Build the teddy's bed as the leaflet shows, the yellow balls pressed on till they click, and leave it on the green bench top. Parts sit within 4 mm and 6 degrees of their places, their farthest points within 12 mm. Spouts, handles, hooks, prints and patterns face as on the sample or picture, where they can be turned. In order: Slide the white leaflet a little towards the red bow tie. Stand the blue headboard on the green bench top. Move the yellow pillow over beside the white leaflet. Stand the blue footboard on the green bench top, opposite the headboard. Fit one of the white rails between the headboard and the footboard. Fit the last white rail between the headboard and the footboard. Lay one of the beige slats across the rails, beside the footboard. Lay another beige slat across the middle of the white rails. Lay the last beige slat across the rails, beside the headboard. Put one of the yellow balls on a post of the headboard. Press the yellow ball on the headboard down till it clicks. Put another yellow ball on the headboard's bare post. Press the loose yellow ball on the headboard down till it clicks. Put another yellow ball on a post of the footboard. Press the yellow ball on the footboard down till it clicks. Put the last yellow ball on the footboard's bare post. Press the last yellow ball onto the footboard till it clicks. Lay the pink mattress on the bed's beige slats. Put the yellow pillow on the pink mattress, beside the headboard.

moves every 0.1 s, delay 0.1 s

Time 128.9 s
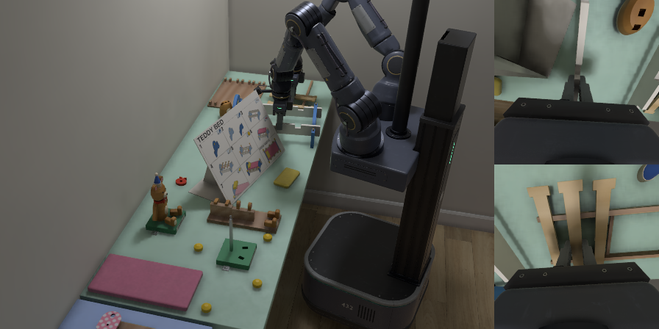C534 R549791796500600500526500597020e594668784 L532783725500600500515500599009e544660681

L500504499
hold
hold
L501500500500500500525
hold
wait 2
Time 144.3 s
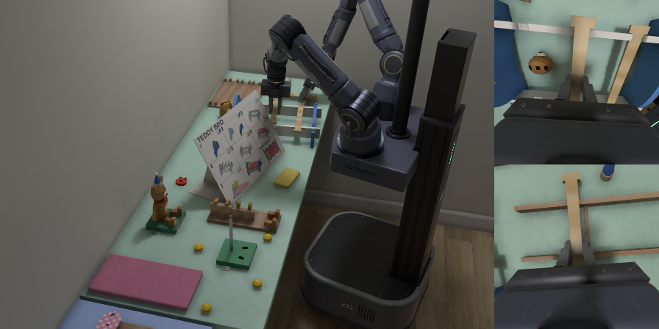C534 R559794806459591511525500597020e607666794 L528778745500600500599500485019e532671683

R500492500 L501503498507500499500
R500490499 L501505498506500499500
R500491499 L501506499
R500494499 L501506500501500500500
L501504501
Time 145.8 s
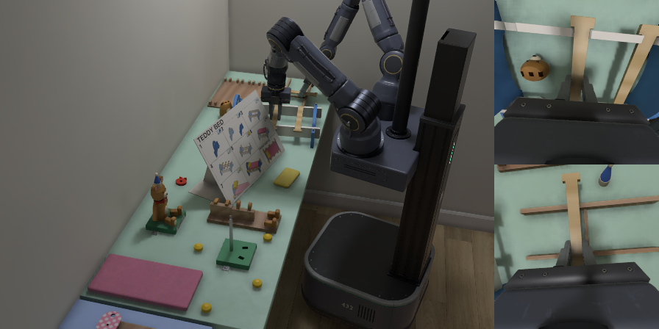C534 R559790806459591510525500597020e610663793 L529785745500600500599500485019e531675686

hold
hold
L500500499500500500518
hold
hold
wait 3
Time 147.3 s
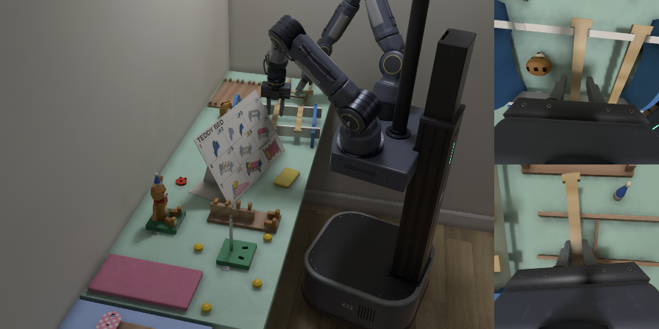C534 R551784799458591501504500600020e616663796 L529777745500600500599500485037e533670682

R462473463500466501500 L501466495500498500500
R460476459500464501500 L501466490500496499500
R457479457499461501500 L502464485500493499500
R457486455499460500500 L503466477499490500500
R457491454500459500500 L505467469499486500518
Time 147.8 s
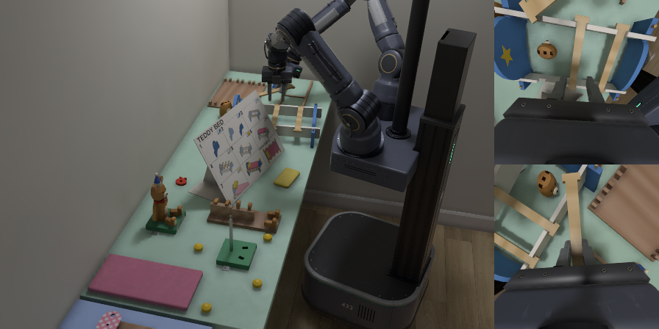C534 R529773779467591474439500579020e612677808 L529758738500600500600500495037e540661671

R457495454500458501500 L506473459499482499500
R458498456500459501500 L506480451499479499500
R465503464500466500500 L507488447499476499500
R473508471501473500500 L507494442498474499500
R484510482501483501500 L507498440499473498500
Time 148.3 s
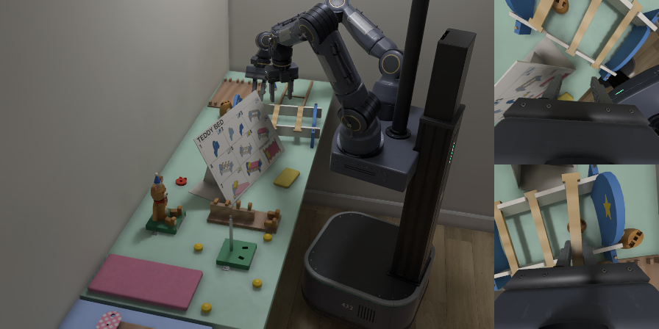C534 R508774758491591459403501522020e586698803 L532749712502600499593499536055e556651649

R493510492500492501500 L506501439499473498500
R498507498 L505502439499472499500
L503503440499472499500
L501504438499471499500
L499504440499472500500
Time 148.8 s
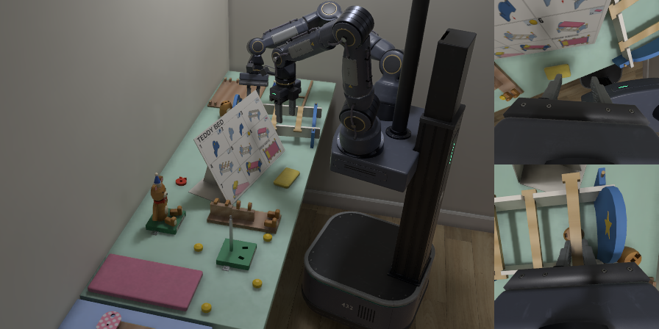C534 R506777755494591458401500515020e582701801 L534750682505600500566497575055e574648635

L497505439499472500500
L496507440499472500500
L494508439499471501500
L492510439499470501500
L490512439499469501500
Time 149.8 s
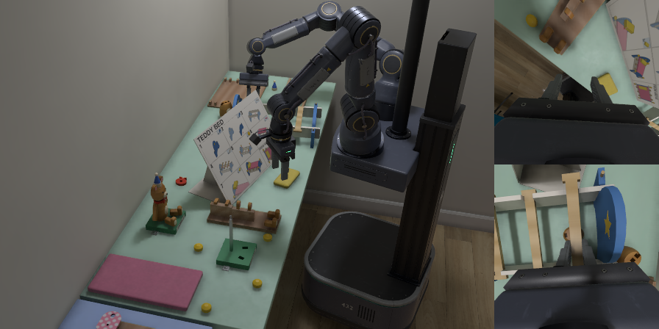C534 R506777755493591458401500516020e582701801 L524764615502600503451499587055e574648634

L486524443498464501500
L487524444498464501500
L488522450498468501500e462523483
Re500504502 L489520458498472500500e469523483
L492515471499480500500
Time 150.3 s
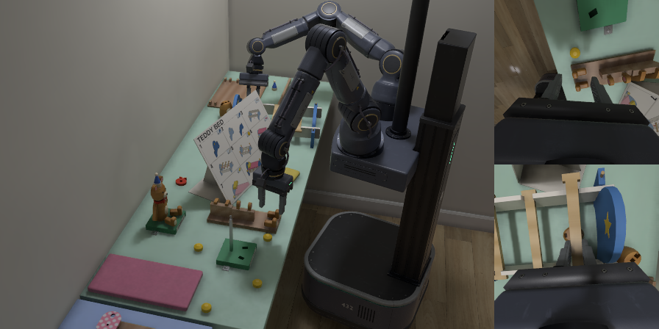C534 R506777755493591458401500516020e582701801 L518775589500600501412500547055e555657629

L495509483499487501500
L499503492499494501500
hold
hold
hold
hold
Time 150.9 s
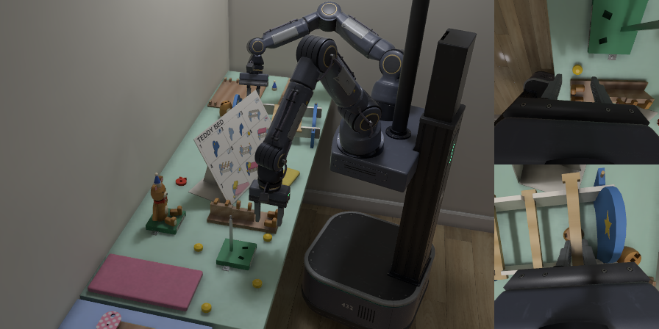C534 R506777755493591458401500515020e582702802 L516779582500600500405500531055e549663625

hold
R501499501 L501499502
hold
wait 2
R501502502497500501500
R502504503494500501500
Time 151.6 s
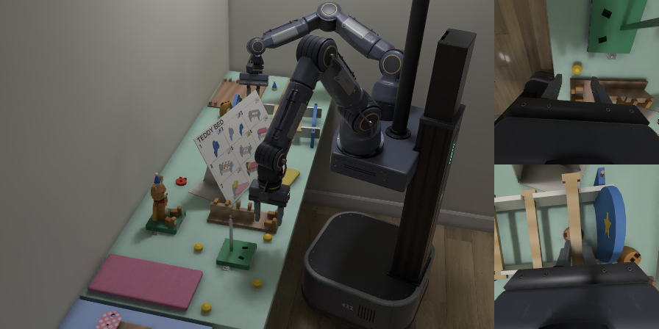C534 R506777755493590458401500515020e582703803 L516779582500600500405500531055e549662625

R502506502494500501500
R501507501496500501500
R501506500
R501505499
R501503499
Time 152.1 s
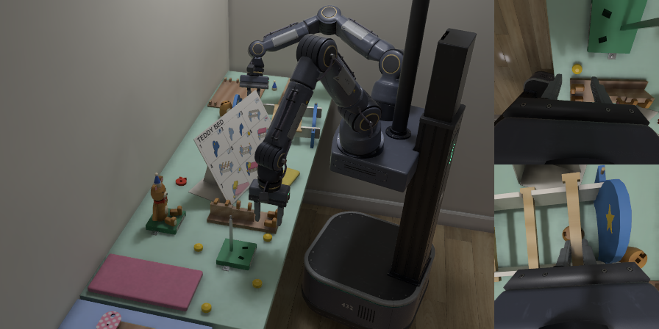C534 R506781756492587451401500515020e583707805 L516779582500600499405500531055e549662625

R501501498
R501501499502500500500
R501502500504500500500
R501504500504500499500
R501505501504500499500
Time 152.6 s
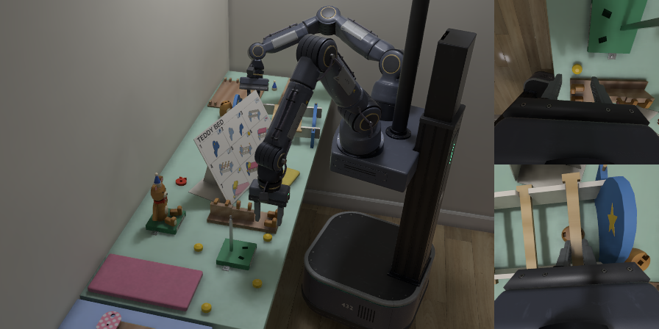C534 R506782755493589455401500515020e582706803 L516779582500600499405500531055e549662625

R501505501503500500500
R501503501
hold
R501500500500500500500
hold
hold
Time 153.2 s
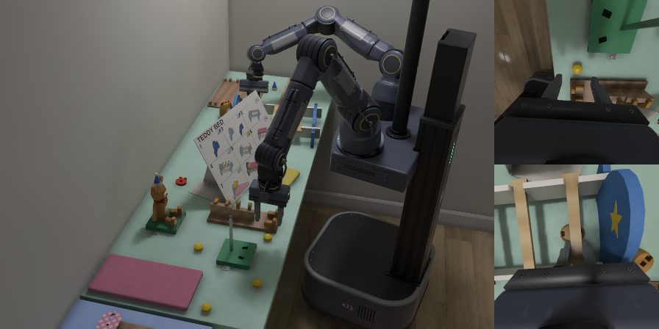C534 R506784756493590458401500515020e581706802 L516779582500600499405500531055e549662625

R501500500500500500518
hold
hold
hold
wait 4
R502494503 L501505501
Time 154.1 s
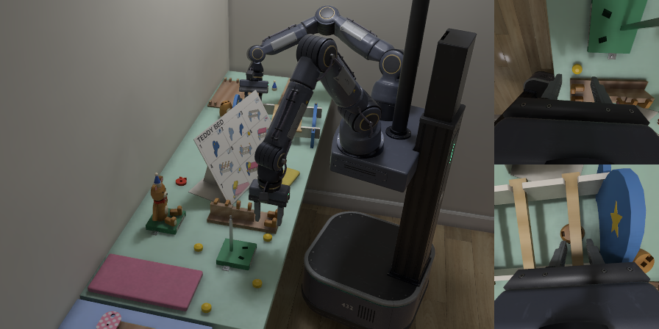C534 R506785756494591458401500515038e581706802 L516779582500600499405500531055e549662625

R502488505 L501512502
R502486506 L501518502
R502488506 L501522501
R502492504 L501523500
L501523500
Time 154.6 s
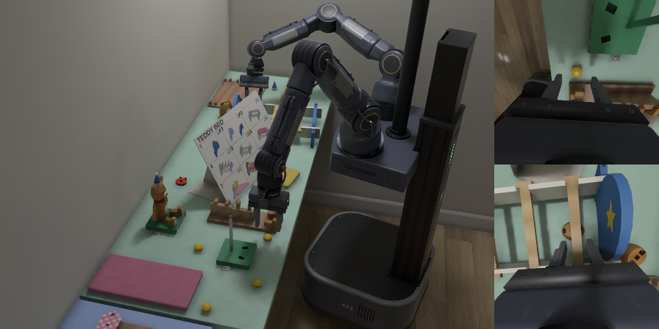C534 R507779758493591458401500515038e583703803 L516788583500600500405500531055e544668622

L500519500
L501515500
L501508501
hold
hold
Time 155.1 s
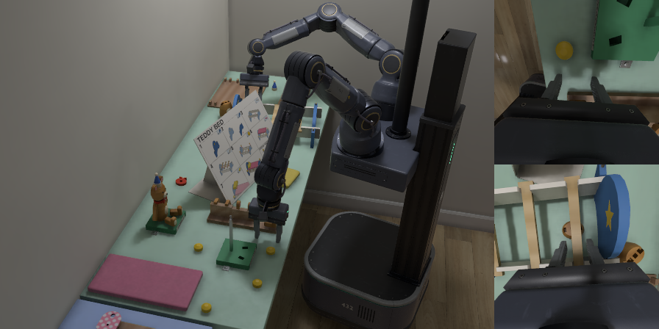C534 R507779758493591458401500515038e583703803 L516796583500600500405500531055e541672619

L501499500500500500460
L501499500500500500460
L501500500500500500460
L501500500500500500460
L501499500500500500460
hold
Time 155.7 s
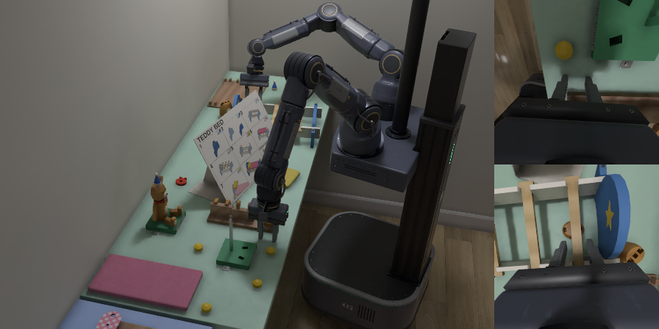C534 R507779758493591458401500515038e583703803 L516796583500600500405500531025e540673619

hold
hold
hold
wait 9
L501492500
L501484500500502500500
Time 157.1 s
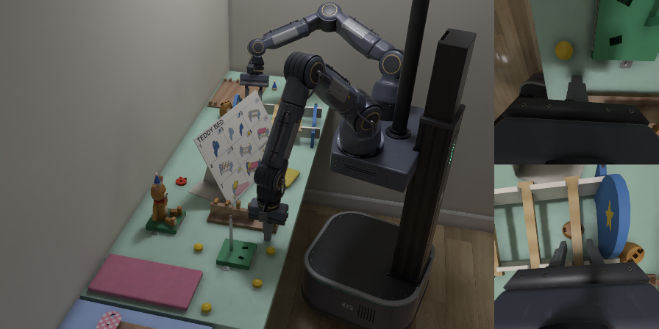C534 R507779758493591458401500515038e583703803 L516796583500600500405500531000e540672619

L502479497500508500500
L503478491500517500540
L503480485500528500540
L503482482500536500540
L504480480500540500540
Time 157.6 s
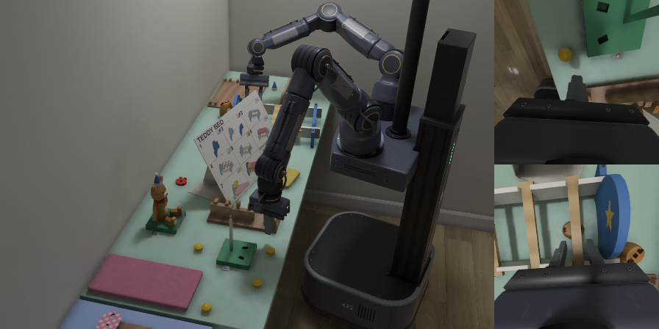C534 R507779758493591458401500515038e583703803 L516786579500600500416500555000e546667620

L504477479500540500540
L504479482500535500538
L503486488500526500500
L502497493500516500500
L501505496500508501500
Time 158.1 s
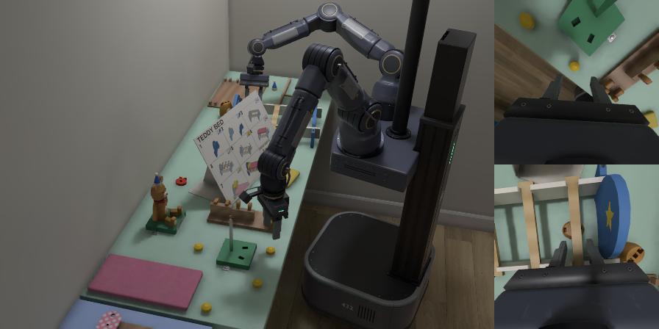C534 R507779758493591458401500515038e583703803 L518777570500600500466500594056e553665616

L501506499500503500500
L501502500500501500500
hold
hold
L501505500
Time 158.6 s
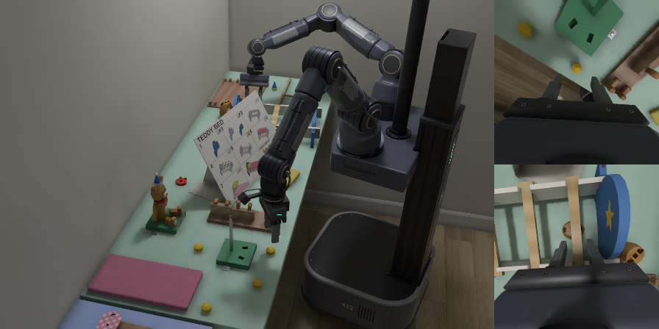C534 R507779758493591458401500515038e583703803 L518779568500600500474500597056e552667615

L501513500
L500519500
L500523500
L501524500
L502523500
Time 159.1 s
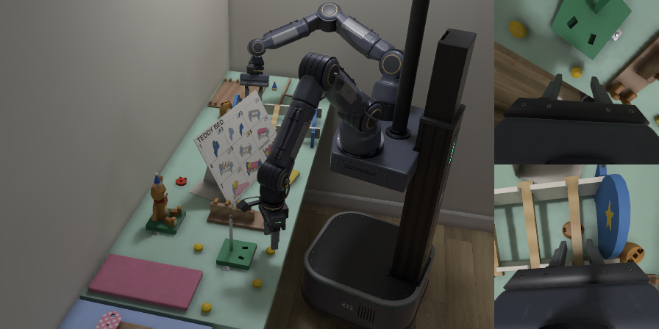C534 R507779758493591458401500515038e583703803 L517787568500600500474500597056e549671612

L501519500
L501515500
L501507501
L501502501
hold
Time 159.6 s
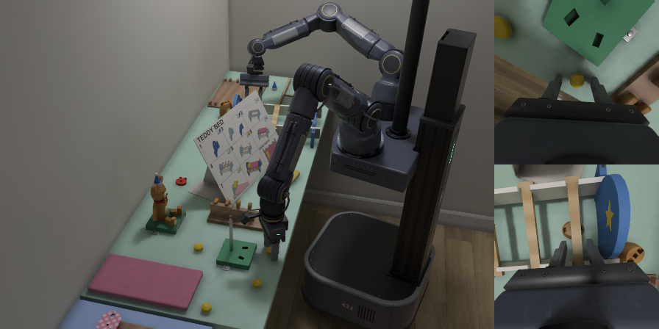C534 R507779758493591458401500515038e583703803 L517796568500600500474500597056e546676609

L501499500500500500460
L501499500500500500460
L501499500500500500460
hold
L501498500500500500460
L501499501500500500472
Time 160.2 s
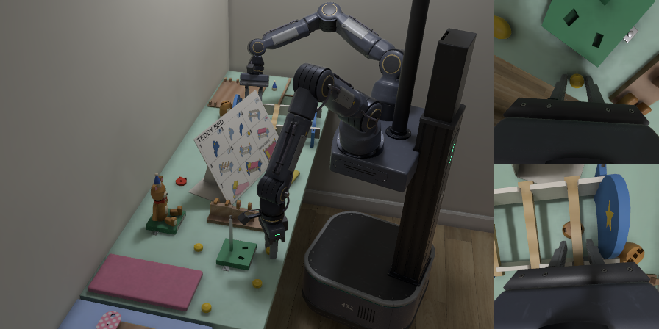C534 R507779758493591458401500515038e583703803 L517796568500600500474500597025e546677609

hold
L501499500
hold
hold
hold
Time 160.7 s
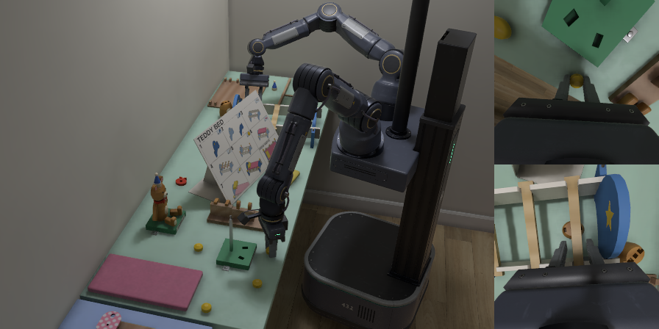C534 R507779758493591458401500515038e583703803 L517796568500600500474500597025e546677609

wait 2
R506496499501502500518 L501492501
R513491498503504500500 L501485502
R525483496505507499500 L500479508500502501500
R536476493507511498500 L499476516500504500500
R544470491509514497500 L498474527500507500500
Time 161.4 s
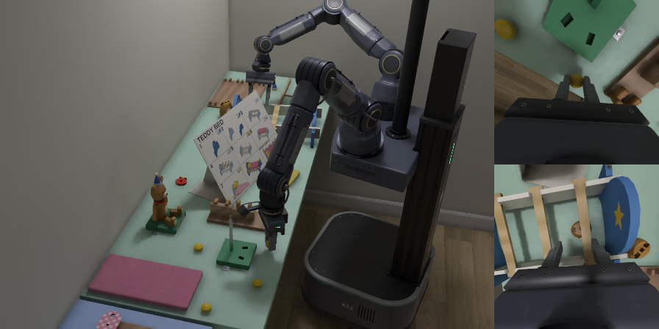C534 R514774757491593464403500523056e587695804 L517790571499600500476500597025e548673611

R551466490511517497500 L496472536500510500500
R553465489511517496500e537447480 L496471541500511500500
R554465489510517494500 L495471545501512500500
R553466490510517493500 L495471548501513500500
R552466489509516493500 L494470551500513500500
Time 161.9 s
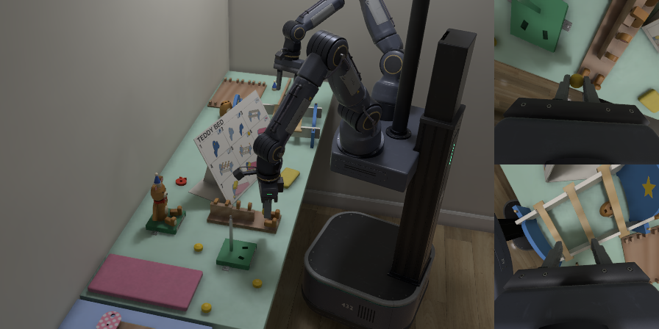C534 R544754750491599488417499555056e611662792 L514773594499600500498500600025e558657625

R549468489508515493500 L494469554500514500500
R542473491507513494500 L494470555500515499500
R531480493505509495500 L493470557500515499500
R519487496502505496500 L493471557501515500500
R509493498 L493471558501516500500
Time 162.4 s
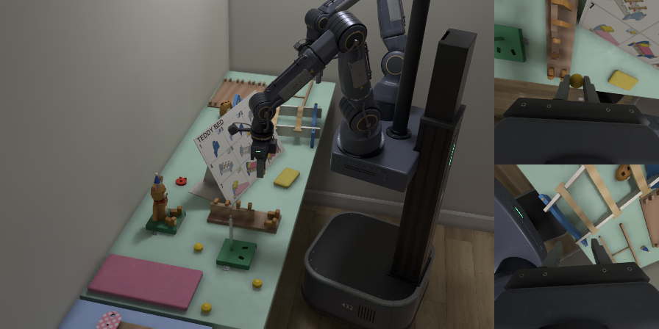C534 R563743746499600500429499571056e624653784 L510758621500600500523500597025e569650632

R503498499500501499500 L493473557501515500500
L493474557501515500500
L493475557501515500500
L492475559500516500500
L492477559500516500500
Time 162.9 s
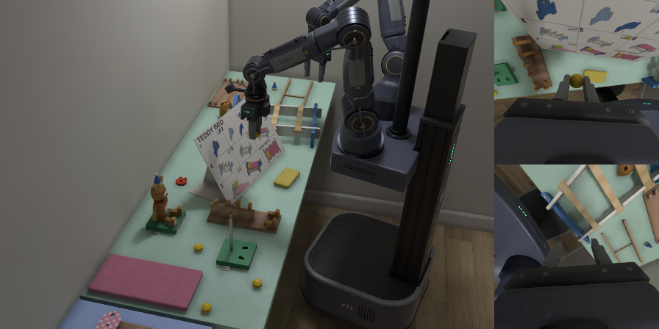C534 R564742746500600500431500572056e625652783 L506743656500600500553500585025e572648634

L492479559501516500500
L492480560501516500500
L493483561501516500500
L493486562501517500500
L493491564500517500500
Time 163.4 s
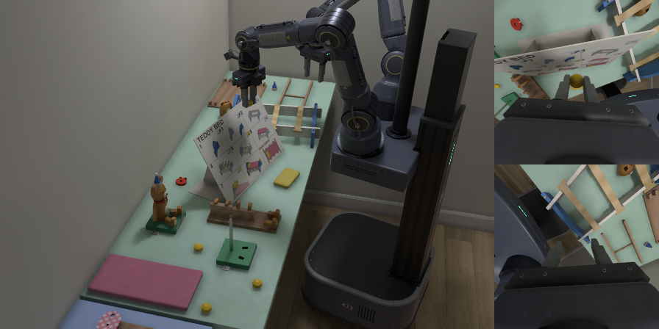C534 R564742746500600500430500572056e625652783 L501733689500600501576499565025e558651641

L493496563500517500500e461514526
L494501563501517500500
L494506563501518500500
L495512561500518501500
L496516560500517501500
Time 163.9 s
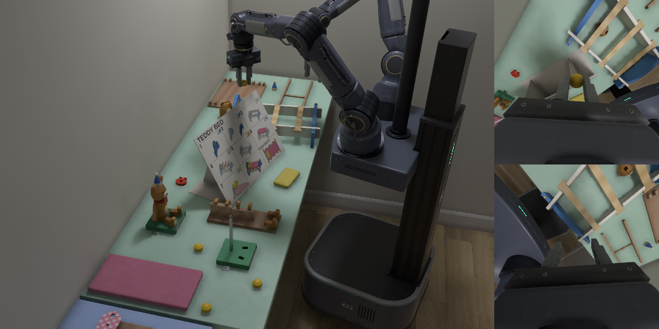C534 R564742746500600500430500572056e625652783 L498735724501600500593499536025e539661659

L496520559501516501500
L496524558501517500500
L497527556500517500500
L497530554500516501500
L497533553501515501500
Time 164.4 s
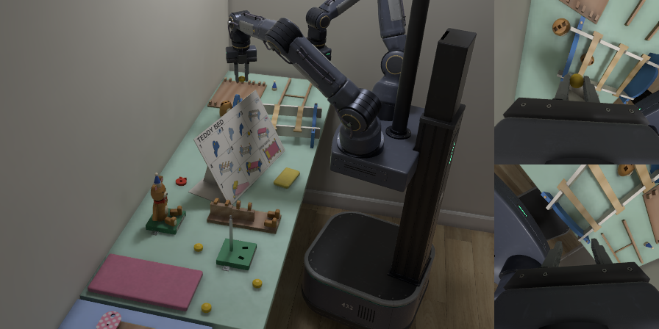C534 R564742746500600500430500572056e625652783 L496747753501600499600499509025e530673681

L496536550501515501500
L497537542501513501500
L498535530501509501500
L498527516501505501500
L498517506
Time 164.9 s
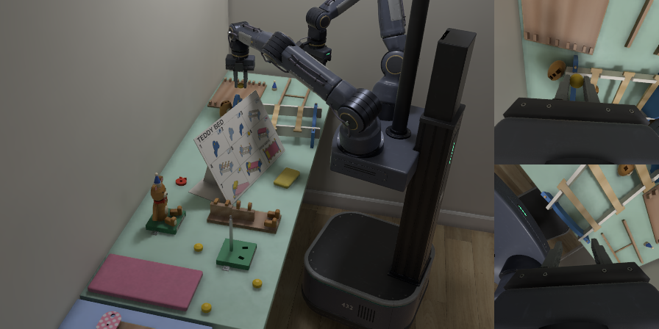C534 R564742746500600500430500572056e626652783 L495768776501600499599499485025e528696706

L499507501
L500502499
hold
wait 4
L501499498
hold
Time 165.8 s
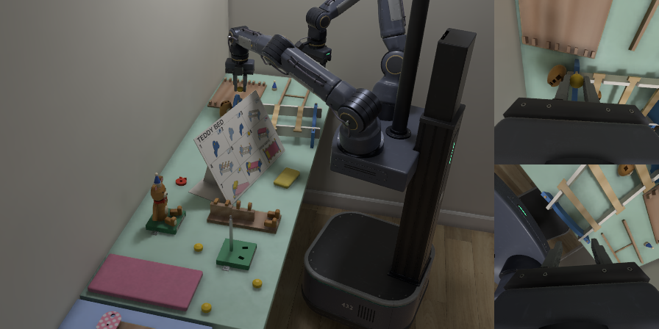C534 R564742746500600500430500572056e626652783 L494770776500600500599500485025e528697707

hold
hold
L501505499
L501510499
L501513498
